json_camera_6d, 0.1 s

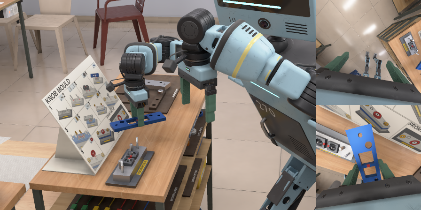R -70 50 1839, 6 91 42, -38 -37 85, 56. L 98 7 1296, 5 91 42, -43 -36 83, 110. Base. Camera 920, -5 -91 -42
{"right": {"position": [-0.070, 0.050, 1.839], "rotation": [-0.925, 0.207, -0.319, -0.376, -0.371, 0.849], "gripper": 0.056}, "left": {"position": [0.098, 0.007, 1.296], "rotation": [-0.901, 0.220, -0.373, -0.431, -0.360, 0.828], "gripper": 0.110}, "base": [0.000, 0.000, 0.000]}

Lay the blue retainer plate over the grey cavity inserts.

{"right": {"position": [-0.078, 0.070, 1.794], "rotation": [-0.775, 0.296, -0.558, -0.630, -0.291, 0.720], "gripper": 0.046}, "left": {"position": [0.098, 0.007, 1.296], "rotation": [-0.901, 0.220, -0.374, -0.431, -0.360, 0.827], "gripper": 0.110}, "base": [0.000, 0.000, 0.000]}
